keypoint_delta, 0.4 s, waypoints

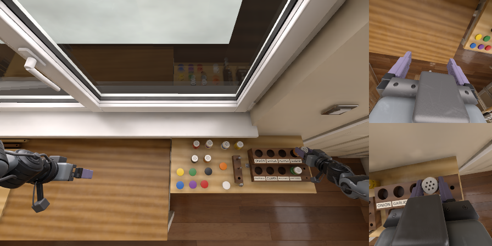R 615 841 174, 0 79 61, 100 0 0, 40. L -388 600 39, 0 100 0, 100 0 0, 94. Base. Head 0 69. Camera 986, 0 93 36, 100 0 0

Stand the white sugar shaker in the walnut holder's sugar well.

R501513500512501499490500499 L500500500 B500500500
